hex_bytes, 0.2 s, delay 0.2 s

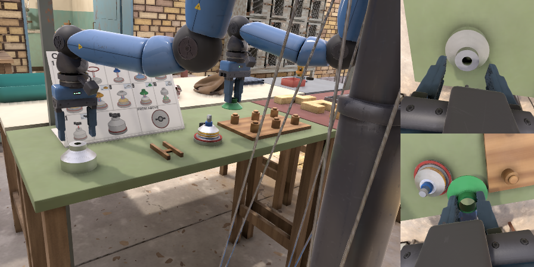R 122 237 1069, 1 100 0, 82 -1 57, 30. L -296 286 784, 0 100 0, 82 0 57, 64. Base. Camera 379, 2 33 95, 100 -6 0

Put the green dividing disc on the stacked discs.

81868984A800800800C3B80080080080080080051D800800800
